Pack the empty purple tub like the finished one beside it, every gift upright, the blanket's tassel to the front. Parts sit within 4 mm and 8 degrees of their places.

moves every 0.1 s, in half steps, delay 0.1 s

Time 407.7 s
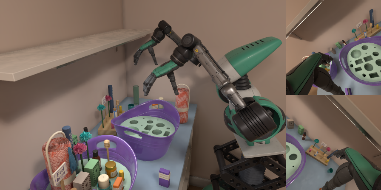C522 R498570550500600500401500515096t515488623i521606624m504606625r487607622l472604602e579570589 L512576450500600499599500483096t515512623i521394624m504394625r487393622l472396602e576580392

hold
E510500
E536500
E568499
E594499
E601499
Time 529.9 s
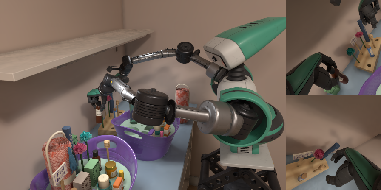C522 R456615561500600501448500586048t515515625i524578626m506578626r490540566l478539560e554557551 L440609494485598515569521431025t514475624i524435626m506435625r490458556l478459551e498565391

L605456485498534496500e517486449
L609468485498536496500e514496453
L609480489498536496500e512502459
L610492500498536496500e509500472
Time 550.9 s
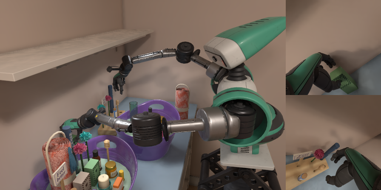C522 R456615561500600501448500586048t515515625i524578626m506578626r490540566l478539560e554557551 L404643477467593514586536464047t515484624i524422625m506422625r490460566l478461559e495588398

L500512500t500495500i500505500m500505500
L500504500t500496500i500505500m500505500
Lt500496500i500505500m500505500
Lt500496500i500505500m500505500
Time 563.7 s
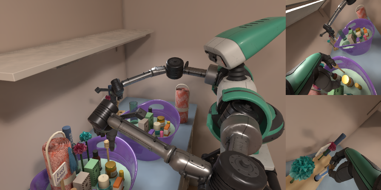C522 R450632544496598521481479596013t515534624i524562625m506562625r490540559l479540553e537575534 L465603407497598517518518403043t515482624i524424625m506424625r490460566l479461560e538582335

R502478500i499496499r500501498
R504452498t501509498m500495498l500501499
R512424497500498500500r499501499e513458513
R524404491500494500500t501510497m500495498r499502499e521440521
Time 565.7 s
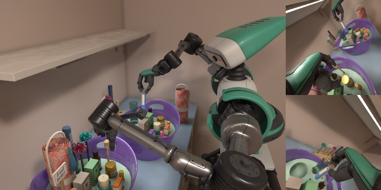C522 R495591491482597515419477554012t516534624i524561625m506561626r490543556l478542551e558543546 L465603407497598517518518403043t515482624i524424625m506424625r490460566l479461560e538582335

R482504389500472500500e457492434
R481508395500474500500e459500438
R482512415500480500500e467504446
R485518437498486500500e474506459
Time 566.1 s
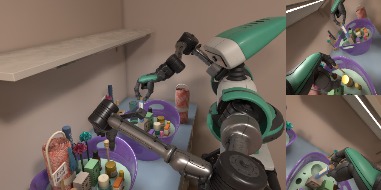C522 R492592471481597513411477539012t516534624i524561625m506561626r490543556l478542551e552542536 L465603407497598517518518403043t515482624i524424625m506424625r490460566l479461560e538582335

R490530465498490500500m500494497
R495544484498492502500
R498566496500496502500
R500580500
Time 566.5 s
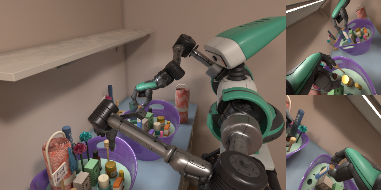C522 R490598462480597511408478532012t516534624i524561625m506561625r490543556l478542551e548544530 L465603406497598517518518403043t515482624i524424625m506424625r490460566l479461560e538582335

R500572500
R500552500e490514495
R502526500
hold
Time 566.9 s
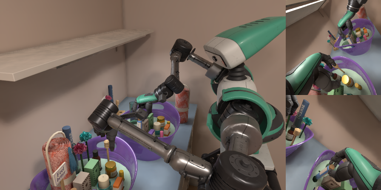C522 R490612462479597510408477532011t516534624i524561625m506561625r490543556l478542551e544550529 L465603407497598517518518403043t515482624i524424625m506424625r490460566l479461560e538582335

hold
R498506502
hold
R498508502498500496500
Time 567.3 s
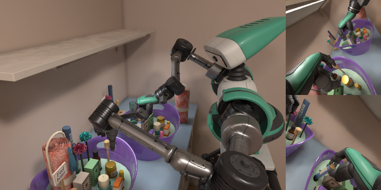C522 R490613462479597510408477532011t515535624i524561625m506561625r490543556l478542551e544549529 L465603407497598517518518403043t515482624i524424625m506424625r490460566l479461560e538582335

R500512502496500494500
R500518502494500492500
R500522500495500490500
R498520500496500492500
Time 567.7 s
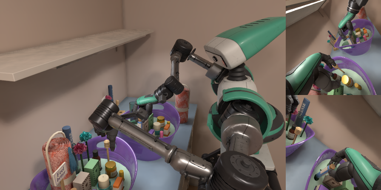C522 R490613462481598508407480532011t515535624i524561625m506562625r490543556l478542551e544550530 L465603407497598517518518403043t515482624i524424625m506424625r490460566l479461560e538582335

R498518502498500494500
hold
hold
hold
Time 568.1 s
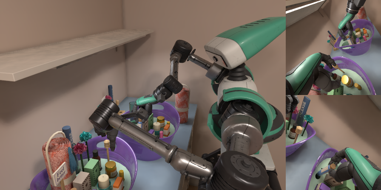C522 R490614461484599506407483532011t515536624i524561625m506562625r490543556l478542551e544551531 L465603407497598517518518403043t515482624i524424625m506424625r490460566l479461560e538582335

R498518502498500494500
R498518502497500488500
R496520502497500486500
R496522500497500486500
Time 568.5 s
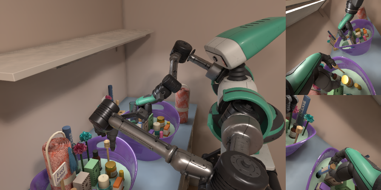C522 R490614461488599505406487533011t515535624i524561625m506562625r490543556l478542551e544552531 L465603406497598517518518403043t515482624i524424625m506424625r490460566l479461560e538582335

R498526500
R500530502
R500532502
R498536502
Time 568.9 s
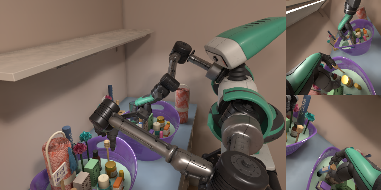C522 R490614461491600503406490533012t514534624i524560625m506562625r490543556l478542551e543553532 L466603406497598517518518403043t515482624i524424625m506424625r490460566l479461560e538582335

R496542504
R496536502
R500538502500500498500
R502544502e492514498
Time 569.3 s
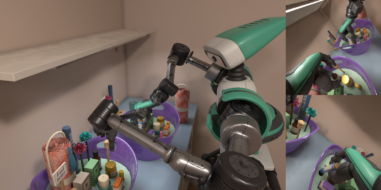C522 R490620461492600504406492533014t515532624i524561625m506562625r490543556l478542551e542555532 L465603407497598517518518403043t515482624i524424625m506424625r490460566l479461560e538582335

R502540502e494510498
R500530502t501513496i499497499m500495498
hold
hold
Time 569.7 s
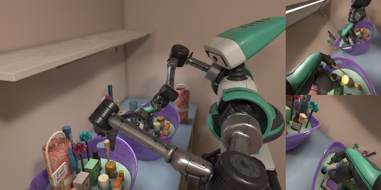C522 R490627461493600504406492533014t515532624i524561625m506562625r490543556l478542551e541557531 L465603407497598517518518403043t515482624i524424625m506424625r490460566l479461560e538582335

hold
R500492502
R500482502
R498482500
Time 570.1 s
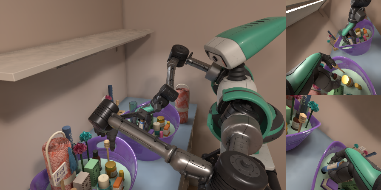C522 R490626461493600504406492533014t515533624i524562625m506563625r490543556l478542551e541557531 L465603407497598517518518403043t515482624i524424625m506424625r490460566l479461560e538582335

R500490500
hold
hold
R500498500
R498498500500500496500
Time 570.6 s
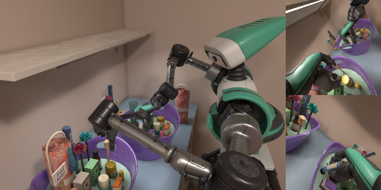C522 R490624461493600504406492533014t515533624i524562625m506563625r490543556l478542551e541556531 L465603407497598517518518403043t515482624i524424625m506424625r490460566l479461560e538582335

R496500500501500488500
R494500500499500484500t500512497m500493498
R494500500499500482500
R496500500499500486500
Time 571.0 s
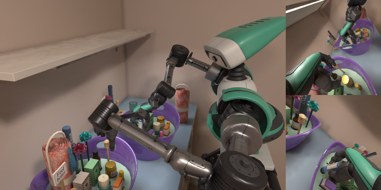C522 R490624461500600504406499533014t515533624i524562625m506563625r490543556l478542551e541557531 L465603407497598517518518403043t515482624i524424625m506424625r490460566l479461560e538582335

R498500500500500492500
R500500500
hold
hold
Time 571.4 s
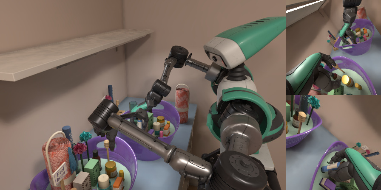C522 R489624461506600504406505533014t515533625i524562625m506563626r490543556l478542551e540558530 L465603407497598517518518403043t515482624i524424625m506424625r490460566l479461560e538582335

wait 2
R502500502
hold
Rt499512496
hold
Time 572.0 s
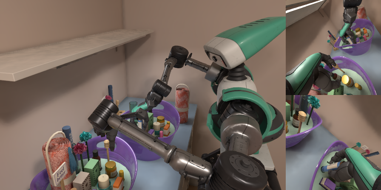C522 R490624462506600504406505533014t515533625i524562625m506563626r490543556l478542551e540558531 L465603407497598517518518403043t515482624i524424625m506424625r490460566l479461560e538582335

hold
R498498498502500498500
R498500496506500498500
R500504496
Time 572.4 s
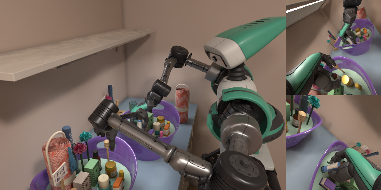C522 R489624461507600505406505533014t514533624i524562625m506563626r490543556l478542551e540558529 L465603407497598517518518403043t515482624i524424625m506424625r490460566l479461560e538582335

R500510498
R500516502
R500522502e498504498
R502532502e496508498
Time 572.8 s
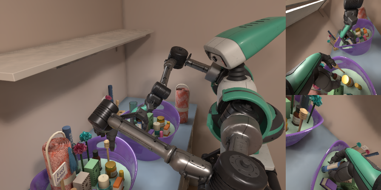C522 R489627461507600506406505533014t514533624i524562625m506563626r490543556l478542551e539559529 L465603407497598517518518403043t515482624i524424625m506424625r490460566l479461560e538582335

R502540500e494512496
R500528498
hold
R500498500
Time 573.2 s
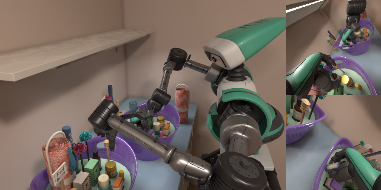C522 R489633461507600506406505533014t514533624i524562625m506563626r490543556l478542551e538561528 L465603407497598517518518403043t515482624i524424625m506424625r490460566l479461560e538582335

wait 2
Rt500506498i500498499m500496498
Rt501500500i500499500m500499500
Rt500499500i500501500m500501500
Rt500499500i500502500m500502500
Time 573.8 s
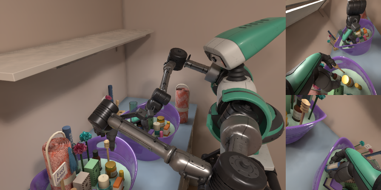C522 R489633461507600506406505533015t514532624i524562625m506563626r490543556l478542551e538561528 L465603407497598517518518403043t515482624i524424625m506424625r490460566l479461560e538582335

Rt500498500i500503500m500503500
Rt500498500i500503500m500503500
Rt500492500i500508500m500507500r500498504l501498502
Ri500505500m500505499r500499503l500499503
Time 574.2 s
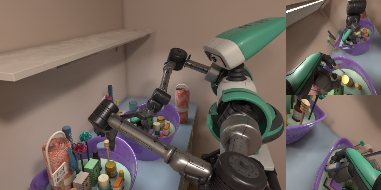C522 R489633461507600506406505533021t514530625i524566625m506567626r490543556l478542551e538561528 L465603407497598517518518403043t515482624i524424625m506424625r490460566l479461560e538582335

Rr500498507l501498506
Rr500500504l500499503
Rt501499500i499501500r500500504
Rr500500502l500500502
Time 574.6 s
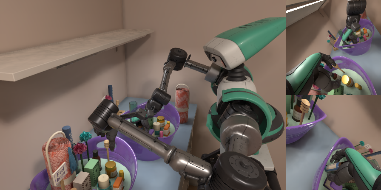C522 R489633461507600506406505533032t514523625i524570625m506571625r490541562l478540556e538561528 L465603407497598517518518403043t515482624i524424625m506424625r490460566l479461560e538582335

R500488500r500500502
R500468500r500500502
R504448504t500494500i500505500m500505500l501500502
R510432508500496500500t500489500i500511500m500511500r500499501
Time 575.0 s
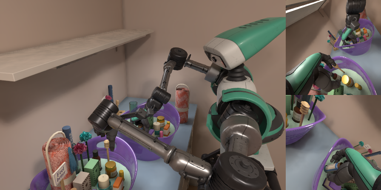C522 R489630461507600506406505533033t515523625i523571625m506571625r490541564l478540558e539560528 L465603407497598517518518403043t515482624i524424625m506424625r490460566l479461560e538582335

R523432527500490500500t500484500i500515500m500515500r500499501
R539440552498482500500t500482500i500517500m500517500e546472572
R554452573498474500500t500481500i500518500m500518500e563480597
R564460583498470500500t500483499i500517500m500518500e579492610
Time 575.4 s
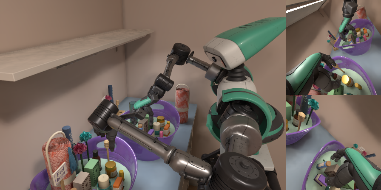C522 R493618466506600506404505527063t515508625i523586625m506586625r490541566l479540559e545555537 L465603406497598518518518403043t515482624i524424625m506424625r490460566l479461560e538582335

R568468586498466498500t500486498i500513499m500515500e590508613
R566470587498464498500i500507499e605520611
R562470587498462500500i500503499e615530602
R560470585498462500500e622538588
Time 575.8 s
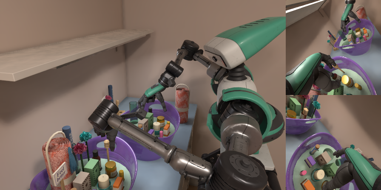C522 R506610483505600506400505504096t515490623i524605625m506606625r490541566l479540559e563555559 L465603407497598518518518403043t515482624i524424625m506424625r490460566l479461560e538582335

R558472585498462500500e626548574
R554470585498462498500e627550558
R550470585498462498500
R550472583498462498500
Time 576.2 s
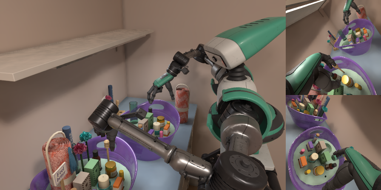C522 R518605501503600505403504477096t515488623i524606624m506607625r490541566l479540559e588564575 L465603407497598518518518403043t515482624i524424625m506424625r490460566l479461560e538582335

R550476583498460500500
R550476585498460500500
R550480589498462500500
R551484591498462498500
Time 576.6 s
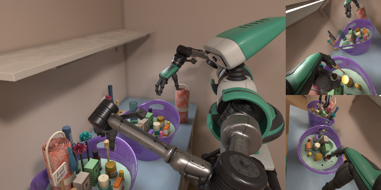C522 R529599519500600504414503448096t515488623i524606624m506607625r490541566l479540559e616577578 L465603407497598518518518403043t515482624i524424625m506424625r490460566l479461560e538582335

R555492593498462498500
R557496595496462498500
R559504597498462498500
R561508597498464498500e545526484
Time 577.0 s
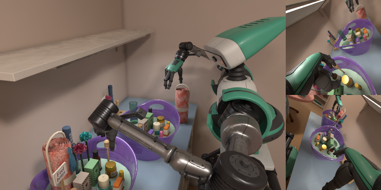C522 R539597535500600502428501430096t515488623i524606624m506607625r490541566l479540559e627583576 L465603407497598518518518403043t515482624i524424625m506424625r490460566l479461560e538582335

R559514593498468498500e535524484
R556518587498472498500e527522487 Le498502500
R546518572500478498500
R533518554500484498500
